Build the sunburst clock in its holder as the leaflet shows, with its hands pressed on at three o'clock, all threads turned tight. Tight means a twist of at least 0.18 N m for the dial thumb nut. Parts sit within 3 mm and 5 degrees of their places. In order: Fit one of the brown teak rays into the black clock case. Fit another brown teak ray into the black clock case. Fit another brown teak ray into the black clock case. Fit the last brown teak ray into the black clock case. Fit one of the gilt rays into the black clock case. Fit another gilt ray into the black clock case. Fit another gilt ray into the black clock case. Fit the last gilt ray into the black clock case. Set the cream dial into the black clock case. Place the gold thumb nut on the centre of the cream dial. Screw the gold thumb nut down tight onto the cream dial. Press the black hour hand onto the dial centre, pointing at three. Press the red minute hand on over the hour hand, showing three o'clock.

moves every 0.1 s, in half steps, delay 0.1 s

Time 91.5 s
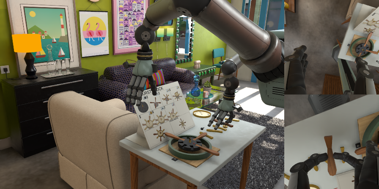C517 R610636564494600497417493444011t500482629i523591638m500511631r477591638e661539620 L502570486500600500557500582126t500576645i523426647m500426647r477426647e531484419

R413484433498436502500e389490459
R411486433498436502500e393492451
R411488437498436502500e403492447
R409488437498434504500e409486443
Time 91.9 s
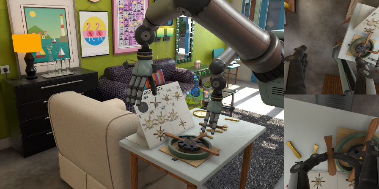C517 R592634552495600494448492415011t500482629i523591638m500511631r477591638e636538611 L502570486500600500557500582126t500576645i523426647m500426647r477426647e531484418

R413490437498434504500
R413492437498430502500
R415496439498428502500
R417500439498430502500
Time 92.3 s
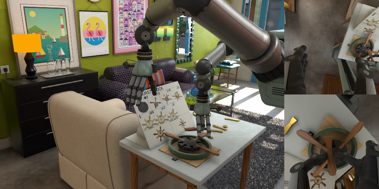C517 R572632538498600491497491400011t500482629i523591638m500511631r477591638e617535598 L502570486500600500557500582126t500576645i523426647m500426647r477426647e531484418

R419506441498430502500
R419514443498430502500
R429532451500438502500e443500399
R441546459500448502500
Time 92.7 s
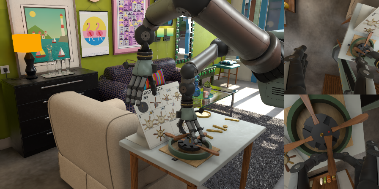C517 R551635523504599489554489416011t500482629i523591638m500511631r477591638e601534578 L502571486500600500557500582126t500576645i523426647m500426647r477426647e531484418

R466544476500468502500
R488538490500486502500
R500526500
R504512502
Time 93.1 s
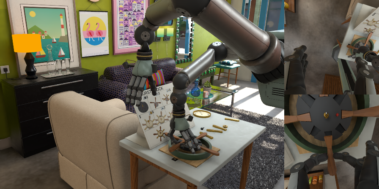C517 R544643519506599491570489429011t500482629i523591638m500511631r477591638e595537564 L502571486500600500557500582126t500576645i523426647m500426647r477426647e531484419

R504504500
R504502500
R502502500
hold
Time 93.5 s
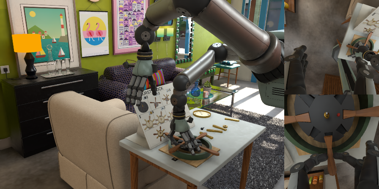C517 R544645519505599491570490429011t500482629i523591638m500511631r477591638e595538563 L502570486500600500557500582126t500576645i523426647m500426647r477426647e531484419

hold
hold
R504498500
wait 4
R504498500
hold
hold
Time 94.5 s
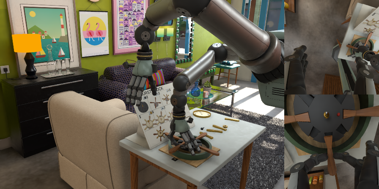C517 R544646519505599491570490429011t500482629i523591638m500511631r477591638e595539563 L502570486500600500557500582126t500576645i523426647m500426647r477426647e531484419

R508502502494498504500
R512504502490498510500
R510504504
R504504502
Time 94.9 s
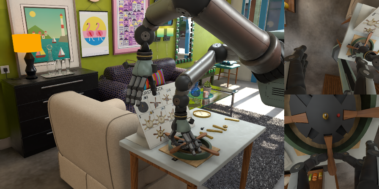C517 R545646519502599487571490430011t500482629i523591638m500511631r477591638e596539568 L502571486500600500557500582126t500576645i523426647m500426647r477426647e531484419

R502504500
R502502500
R500502502
hold
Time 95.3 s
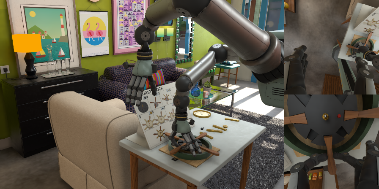C517 R545647519501599487571490430011t500482629i523591638m500511631r477591638e597540569 L502571486500600500557500582126t500576645i523426647m500426647r477426647e531485418

R504502500498500502500
R504504500496500504500
R504506500498500506500
R504506500500500508500
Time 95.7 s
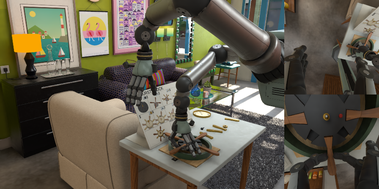C517 R545649519499599485571490430011t500482629i523591638m500511631r477591638e597541570 L502570486500600500557500582126t500576645i523426647m500426647r477426647e531484419

R504504500502502506500
R504500500504502504500
R504500500
R504500502502500502500
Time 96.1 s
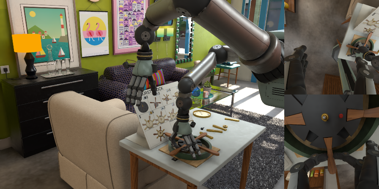C517 R545650519495599487571494429011t500482629i523591638m500511631r477591638e598541571 L502570486500600500557500582126t500576645i523426647m500426647r477426647e531484419

hold
R504498502
hold
hold
Rt500501500
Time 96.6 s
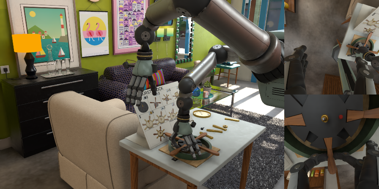C517 R546650519494599488570495429012t500482629i523592638m500511631r477591638e598541571 L502570486500600500557500582126t500576645i523426647m500426647r477426647e531484419

Rm500499499
Rt500499500m500501500
hold
Rt500499500m500501500
R504496500t500498500m500501500
Rt500496500m500503500
R502498500t500493500i500503497m500508500r500504497
Rt500493500i500507495m500510499r500507495
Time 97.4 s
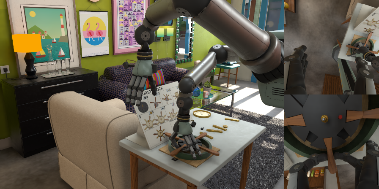C517 R546649519494599488570495429015t500480629i523592638m500513631r477591638e598541572 L502570486500600500557500582126t500576645i523426647m500426647r477426647e531484419

Rt500496500i500509493m500508500r500509493
Rt500499500i500508494r500507494
Rt500503500m500499500r500504496
R504488502t500501500i500503497m500501500r500504496
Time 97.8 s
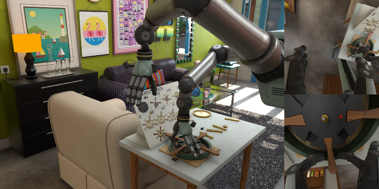C517 R546649519494599488571495429030t500475629i523600632m500522631r477599632e598541571 L502570486500600500557500582126t500576645i523426647m500426647r477426647e531484419

R504472502i500502498r500504496
R514456514500486500500r500504496
R530442534502464498500i500503497
R547444555502444496500
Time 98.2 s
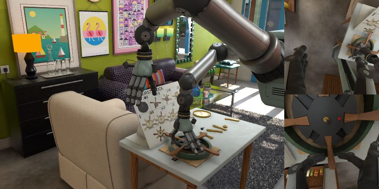C517 R547644521495599487574495432029t500476629i523600631m500523631r477598633e599537574 L502571486500600500557500582126t500576645i523426647m500426647r477426647e531484419

R561458571502432496500r500507494e527434546
R571474581504428496500
R577486585504428498500r500504496
R579496587504430498500
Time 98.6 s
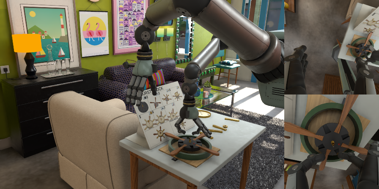C517 R559635535503599490596494474030t500476629i523600631m500523631r477601630e605523584 L502570486500600500557500582126t500576645i523426647m500426647r477426647e531484419

R577504587504434498500
R579510591504434498500
R579516589504436500500e549490547
R579520589504434500500e561516559
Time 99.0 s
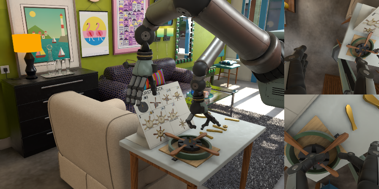C517 R576636554508600496597494525030t500476629i523600631m500523631r477602629e615516594 L502570486500600500557500582126t500576645i523426647m500426647r477426647e531485418

R577524587504432500500e577542571
R575526587504430502500e589556571
R575528585504428502500e599562565
R569532579504430502500e599556553
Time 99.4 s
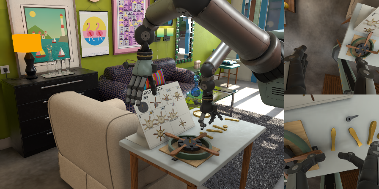C517 R593641574507600502572493569030t500476629i523600631m500523631r477602629e632523609 L502570486500600500557500582126t500576645i523426647m500426647r477426647e531484418

R563536573502434502500e595546541 Le500504504
R547534555502450502500e572532527
R526532532502470502500e534518512
R512526512502486502500
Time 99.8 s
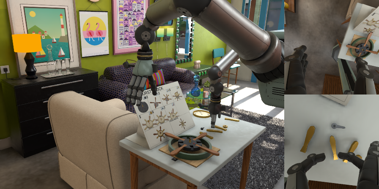C517 R606648589503600507534493594030t500476629i523600631m500523631r477602629e652533618 L503570486500600500557500582126t500576645i523426647m500426647r477426647e531485418

R504514502
R502504500500500500500
hold
hold
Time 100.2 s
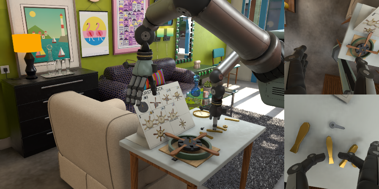C517 R607652591502600508528492596030t500476629i523600631m500523631r477602629e653534618 L502571486500600500557500582126t500576645i523426647m500426647r477426647e531484418

R502502498
R502512498
R502524496500502500500
R502526496
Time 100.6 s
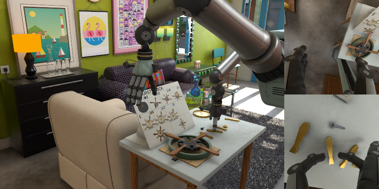C517 R607653591502600507528492596030t500476629i523600631m500523631r477602629e653535618 L503570486500600500557500582126t500576645i523426647m500426647r477426647e531484418

R502524498
R502516498
Re504514500
R502502500
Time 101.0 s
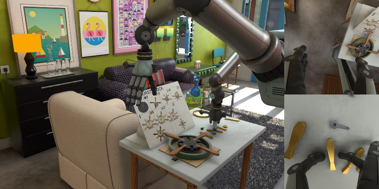C517 R607659590503600507529492595029t500476628i523600631m500523631r477602629e652539618 L502570486500600500557500582126t500576645i523426647m500426647r477426647e531484418

Rt500499501
hold
Rt500499502
hold
Rt500498502
Rt500500502i500502498m500498500
Rt500504501m500495500
R502500502
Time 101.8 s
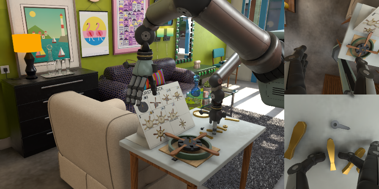C517 R607659590502600507529493595029t500476628i523600631m500523631r477602629e653540618 L503570486500600500557500582126t500576645i523426647m500426647r477426647e531485418

R502500502m500495500
Rt500503501m500495500
Rm500495500
Rt500503500m500495500
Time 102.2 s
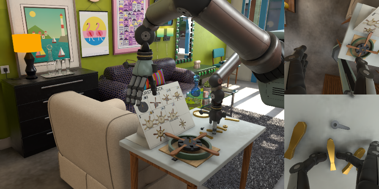C517 R607659590502600507529493595020t500480629i523600632m500517631r477602629e653540618 L502570486500600500557500582126t500576645i523426647m500426647r477426647e531485418

Rt500503500m500495500
Rt500504500m500495500
Rt500504500m500495500
Rt500499500m500498499
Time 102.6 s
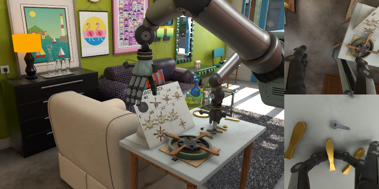C517 R607659590502600507529492595010t500483629i523600632m500511631r477602629e653540618 L502570486500600500557500582126t500576645i523426647m500426647r477426647e531485418

Rt500500499i500501499m500497497r500498502
Ri500499501r500496503
R502498500t500502499i500498502m500496498r500495504
R502488500t500502500r500495504
R500476498502502500500
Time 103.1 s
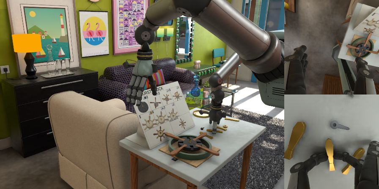C517 R607659591503600507529492595010t500483628i523598633m500511630r477599632e653540618 L502570486500600500557500582126t500576645i523426647m500426647r477426647e531485418

R496456494502512502500i500499501r500496503
R490440486502524502500r500496503
R472436472504542500500
R451440457506558500500t500503499r500497503
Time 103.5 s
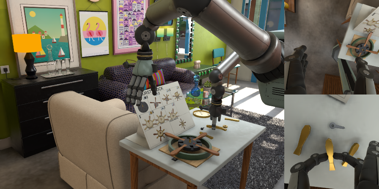C517 R606652590502600508535492593010t500483629i523597634m500510630r477595635e653535618 L502570486500600500557500582126t500576645i523426647m500426647r477426647e531485418

R431454443506564500500
R421472433504562498500e395488451
R413482427504562498500e383488436
R411490429504560498500t500502499r500501499e389490427
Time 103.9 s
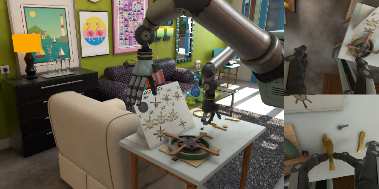C517 R594641580506599510570489570010t500483629i523597634m500510631r477593637e635532611 L503570486500600500557500582126t500576645i523426647m500426647r477426647e531485418

R413496431504560500500e399490423
R415502433504560500500e411488413
R421506441504558498500r500499500e421506417
R433510453504552498500e437506423
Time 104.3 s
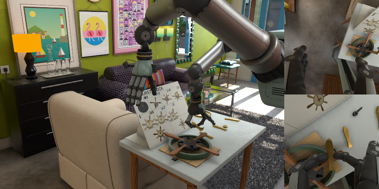C517 R575639565512599509594486532010t500483629i523597634m500510631r477593637e613530594 L502570486500600500557500582126t500576645i523426647m500426647r477426647e531484418

R456516469502536500500e459508445
R478518484500520500500
R494514494
R502508500
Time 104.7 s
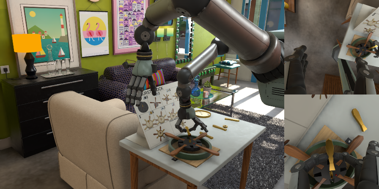C517 R561643555516598506599484497010t500483629i523597634m500510631r477591638e603532582 L502571486500600500557500582126t500576645i523426647m500426647r477426647e531484418

R502504502500500502500
R502502500
R502500500
R504500500
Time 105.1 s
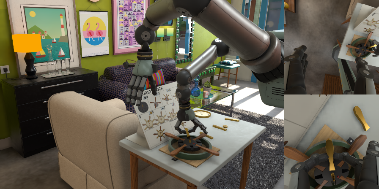C517 R561644555516599505599484497010t500483629i523597634m500510631r477591637e603533582 L502570486500600500557500582126t500576645i523426647m500426647r477426647e531484418

R504500500
R504500500
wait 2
R502500504502500502500
R502502506502500504500
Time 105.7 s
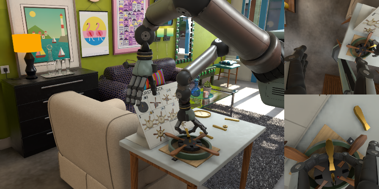C517 R561645555516599505599484497010t500483629i523597634m500510631r477591637e603534582 L502570486500600500557500582126t500576645i523426647m500426647r477426647e531484418

R504504506500500504500
R504506502
R502506500
R500504500
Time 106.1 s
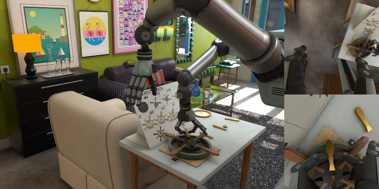C517 R561646556514599506599486497010t500483629i523597634m500510631r477591637e604534583 L502570486500600500557500582126t500576645i523426647m500426647r477426647e531484418

R500502500
hold
R504502500504500500500
R504504500506500500500
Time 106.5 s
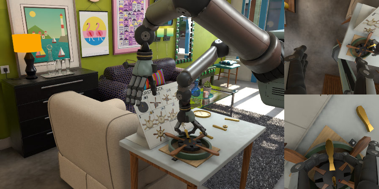C517 R560647556514599506599486497010t500483629i523597634m500510631r477591637e604535582 L502571486500600500557500582126t500576645i523426647m500426647r477426647e531484418

R504506498506500502500
R504506498504500502500
R504504500502500500500
R502500500
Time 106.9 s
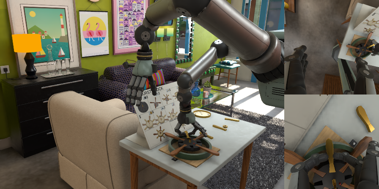C517 R561648556513599510599487496010t500483629i523597634m500510631r477591637e603535581 L502570486500600500557500582126t500576645i523426647m500426647r477426647e531484418

R502500498
hold
hold
hold
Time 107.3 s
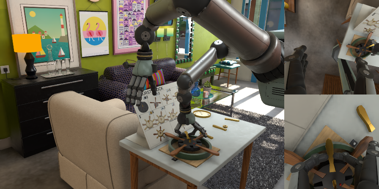C517 R561649556514599510599486496010t500483629i523597634m500510631r477591637e602536580 L502570486500600500557500582126t500576645i523426647m500426647r477426647e531484418

hold
Rt500501499m500499500
R504496498t500500499m500499500
Rt500499500m500501500
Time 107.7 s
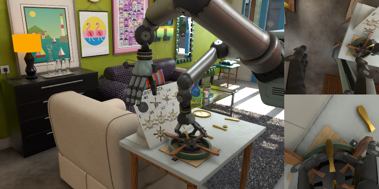C517 R560649556514599510599487496010t500483629i523597634m500511631r477591637e602536580 L502570486500600500557500582126t500576645i523426647m500426647r477426647e531484418

Rt500499500
Rt500499500m500501499
Rt500498500m500502499
Rt500494501m500506500r500501500
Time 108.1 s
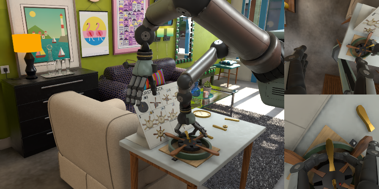C517 R561648555514599510599487496012t500482629i523597634m500512631r477591637e602536580 L502570486500600500557500582126t500576645i523426647m500426647r477426647e531484418

Rt500493500i500503497m500509500r500506496
Rt500495500i500504496r500508494
Rt500498500r500508494
Rt500503500i500507494m500499500r500506495
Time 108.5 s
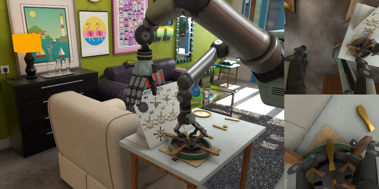C517 R561648555514599510599487496023t500477629i523597634m500518631r477594636e602536580 L502570486500600500557500582126t500576645i523426647m500426647r477426647e531484418

R502490502t500499500m500502500r500504497
R502476502i500507494m500502500
R518458512500490502500i500503498m500503500r500502498
R542444527496472502500
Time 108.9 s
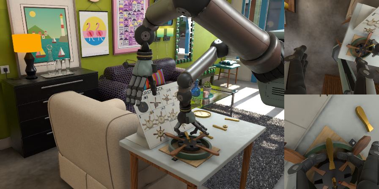C517 R561647555514599510599487496025t500477629i523601630m500520631r477601631e603534581 L502571486500600500557500582126t500576645i523426647m500426647r477426647e531484418

R569452549494462502500
R587474567492462502500r500502498
R595500575492464500500
R591522575492466500500r500503497
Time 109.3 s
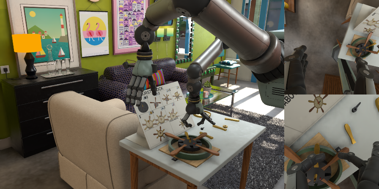C517 R574637565509599510597489521030t500476629i523602629m500523631r477600631e615524596 L502570486500600500557500582126t500576645i523426647m500426647r477426647e531484418

R577540557492464500500
R554554527492460500500e551546539
R532552506494466500500e534566524
R514542498496478500500e514554508
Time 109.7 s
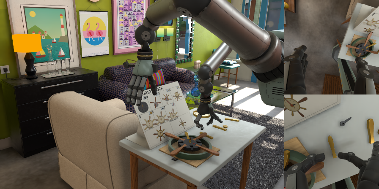C517 R590645577507600506587491548030t500475629i523602629m500523631r477600631e630528608 L503570486500600500557500582126t500576645i523426647m500426647r477426647e531484418

R502526496498488500500
R500512496
R502506498
hold
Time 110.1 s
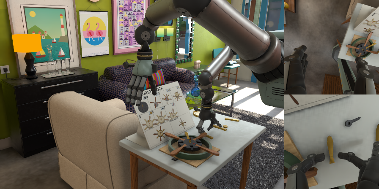C517 R591652576506600505581492557030t500475629i523602629m500523631r477600631e632535609 L502570486500600500557500582126t500576645i523426647m500426647r477426647e531485418

hold
R502500500
R502510500
R504522500500502500500
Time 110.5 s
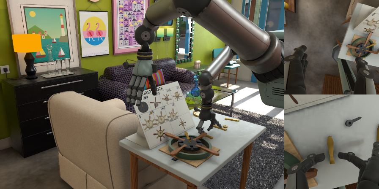C517 R591653576506600505582492557030t500475629i523602629m500523631r477600631e632535609 L502570486500600500557500582126t500576645i523426647m500426647r477426647e531485418

R504526500
R504524500
R504516498
R502506500
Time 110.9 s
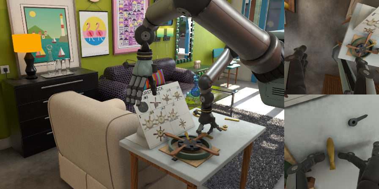C517 R591658576507600505582492557030t500475629i523602629m500523631r477600631e631539608 L502570486500600500557500582126t500576645i523426647m500426647r477426647e531485418

R502504500t500500501
hold
Rt500499502
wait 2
R504500502t500502502m500496500r500502498
Rt500503501m500495500
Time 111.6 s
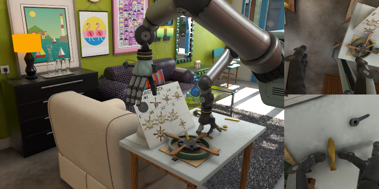C517 R591659576506600504582492557029t500477628i523602629m500523631r477600631e631540608 L502571486500600500557500582126t500576645i523426647m500426647r477426647e531485418

Rt500504501m500495500
Rm500495500
Rt500503501m500495500
Rm500495500
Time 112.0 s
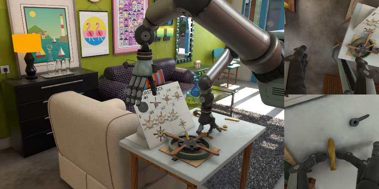C517 R591659576506600504582492557022t500479628i523602629m500518631r477600632e631539608 L502571486500600500557500582126t500576645i523426647m500426647r477426647e531485418

Rt500503500m500495500
Rt500503500m500495500
Rt500504500m500495500
Rm500495500
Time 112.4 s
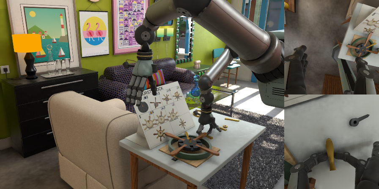C517 R591659576506600505582492557013t500482628i523602629m500512631r477600632e631539608 L502570486500600500557500582126t500576645i523426647m500426647r477426647e531485418

Rt500499500i500499501m500498499
Rt500500499i500496504m500497497r500500499
R504500500i500494505r500499501
R504490500t500502500i500494505m500496498r500498501
R504478502500502500500r500499500
